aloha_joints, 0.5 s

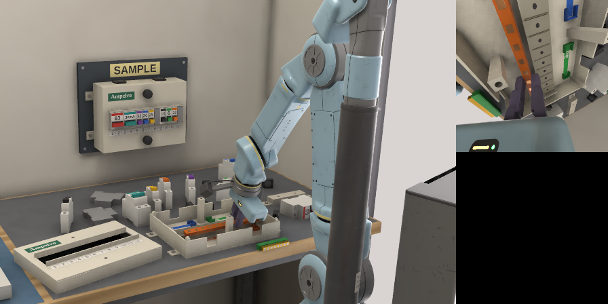R joints 19 2 3 141 -4 18 85, 398 -98 45, 36 -10 -93, 89 -27 37, 11. Torso joints 392. Base. Camera -511 980 621, 63 -72 -28, -75 -66 4
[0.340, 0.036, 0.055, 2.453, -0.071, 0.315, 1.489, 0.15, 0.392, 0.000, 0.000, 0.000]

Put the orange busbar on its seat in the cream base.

[0.329, 0.071, 0.052, 2.477, -0.076, 0.242, 1.518, 0.11, 0.392, 0.000, 0.000, 0.000]
